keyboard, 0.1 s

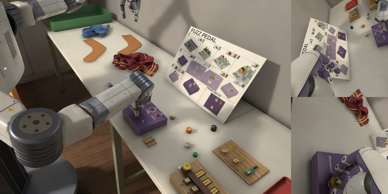R -26 566 663, 0 100 0, 3 0 100, 18, tips 15 29 124, 24 62 125, 6 64 125, -10 43 56, -22 41 51. L -68 304 1030, 0 100 0, -79 0 62, 38, tips 15 -11 124, 15 -83 126, 7 -44 74, -10 -40 66, -21 -39 60. Base. Camera 627, 1 60 80, 100 -1 0

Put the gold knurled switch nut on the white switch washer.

R> e8 x15 L> x1
